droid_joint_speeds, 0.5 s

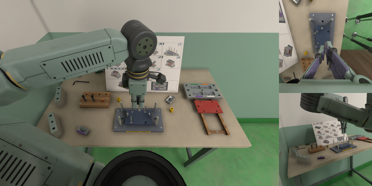R joints -77 111 63 136 57 93 25, 513 7 166, 0 1 -100, -100 0 0, 4. Torso joints 618. Base. Head 0 49. Camera 234 0 544, 66 0 -76, 0 -100 0

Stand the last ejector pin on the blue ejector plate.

[0.17, -0.15, 0.21, 0.20, 0.25, -0.10, -0.28, 1.00, -0.002, 0.000, 0.000, 0.000, 0.00, 0.00]
